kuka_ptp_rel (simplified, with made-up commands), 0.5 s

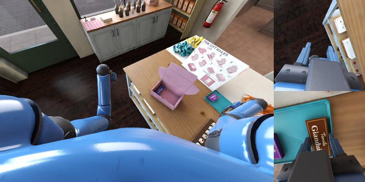R joints 62 43 42 1 -75 -9, 375 -771 26, 10 -15 -98, -81 -59 1, 55. L joints 3 11 117 0 -108 -1, 535 239 152, 34 1 -94, 3 -100 0, 49. Torso joints 640. Base. Camera 94 6 788, 48 3 -88, 7 -100 0

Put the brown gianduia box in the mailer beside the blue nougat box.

R: PTP_REL {A1 -0.03, A2 -2.23, A3 9.24, A4 -0.10, A5 -6.72, A6 0.32}
R: GRIP(44.6)
L: PTP_REL {A1 0.40, A2 -0.16, A3 0.18, A4 0.29, A5 0.04, A6 -0.23}
